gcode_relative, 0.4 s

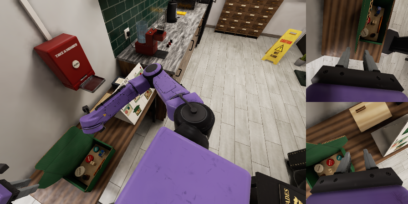R 511 -166 219, 43 -19 -88, -19 -97 12, 40. L 540 189 239, 4 -31 -95, -99 -13 1, 40. Base. Head -59 53. Camera 89 -64 840, 31 -52 -80, -86 -51 0

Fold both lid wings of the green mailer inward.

T1 G91 G1 X12.5 Y4.5 Z6.3 A-0.2 B1.7 C16.4 S39.8
